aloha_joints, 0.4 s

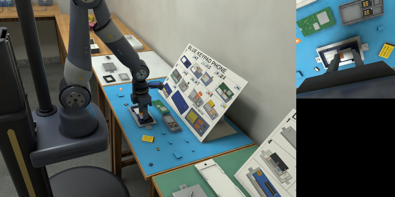R joints 7 16 127 2 30 -8, 338 -27 833, 13 0 -99, 0 -100 0, 41. Torso joints 426. Base. Camera -4 -788 1460, 36 76 -55, 92 -39 7
[0.115, 0.273, 2.218, 0.037, 0.517, -0.147, 0.38, 0.426, 0.000, 0.000, 0.000]

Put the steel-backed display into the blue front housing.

[0.109, 0.279, 2.214, 0.034, 0.513, -0.138, 0.36, 0.426, 0.000, 0.000, 0.000]
